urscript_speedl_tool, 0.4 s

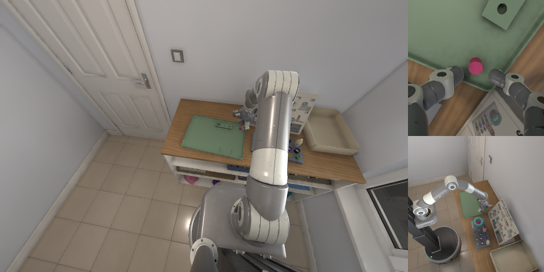R 288 808 651, -1 100 4, -21 -4 98, 33, tips 0 -29 176, 30 125 157, 0 27 178, -30 122 159. Base. Camera 1723, 0 83 56, 100 0 0

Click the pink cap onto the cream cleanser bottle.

speedl(in_tool([-0.004, 0.000, 0.033, 0.00, 0.00, 0.00]), a=5)
rq_move(200)
set_thumb([0.000, 0.000, 0.000])
set_index([0.000, 0.000, 0.000])
set_middle([0.000, 0.000, 0.000])
set_ring([0.000, 0.000, 0.000])
set_base([0.000, 0.000, 0.000])
